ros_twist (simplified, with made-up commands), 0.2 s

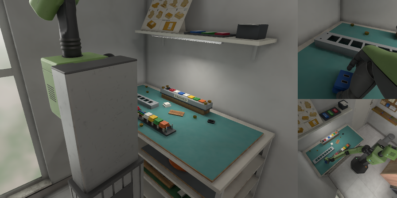R 583 -577 858, 47 0 -88, 0 -100 0, 38, tips 15 10 124, 15 83 126, 6 44 74, -10 40 66. Base. Camera -594 292 1483, 63 -66 -40, -72 -69 1

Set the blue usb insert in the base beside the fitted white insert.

twist: {linear: {x: 0.000, y: -0.001, z: 0.002}, angular: {x: 0.02, y: 0.00, z: 0.01}}
gripper: {position: 0.037}
thumb: {thumb_x: 0.004, thumb_y: 0.009, thumb_z: 0.000}
index: {index_x: 0.000, index_y: -0.007, index_z: 0.000}
middle: {middle_x: 0.000, middle_y: 0.000, middle_z: 0.000}
ring: {ring_x: 0.000, ring_y: 0.000, ring_z: 0.000}
cmd_vel: {linear: {x: 0.000, y: 0.000}, angular: {z: 0.00}}
